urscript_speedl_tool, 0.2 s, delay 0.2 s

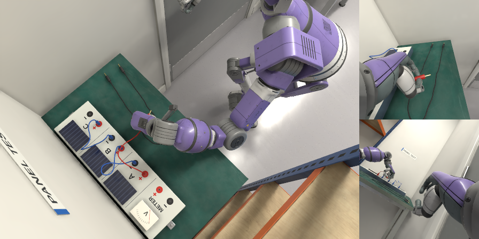R 7 1031 778, -56 57 -60, -39 -82 -42, 11, tips 18 29 106, 18 66 108, 6 44 74, -10 40 66. L -131 1050 323, 8 95 29, 96 1 -29, 1, tips 17 -34 107, 19 -55 108, 7 -46 62, -10 -44 55. Base. Camera 1123, -1 96 29, 100 1 0

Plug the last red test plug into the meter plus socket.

speedl(in_tool([0.000, 0.000, 0.000, 0.00, 0.00, 0.00]), a=5) # right
rq_move(225) # right
set_thumb([0.000, 0.000, 0.000]) # right
set_index([0.000, 0.000, 0.000]) # right
set_middle([0.000, 0.000, 0.000]) # right
set_ring([0.000, 0.000, 0.000]) # right
speedl(in_tool([-0.109, 0.072, -0.068, 0.02, -0.73, -0.01]), a=5) # left
rq_move(255) # left
set_thumb([0.000, 0.000, 0.000]) # left
set_index([0.000, 0.000, 0.000]) # left
set_middle([0.000, 0.000, 0.000]) # left
set_ring([0.000, 0.000, 0.000]) # left
set_base([0.000, 0.000, 0.00])
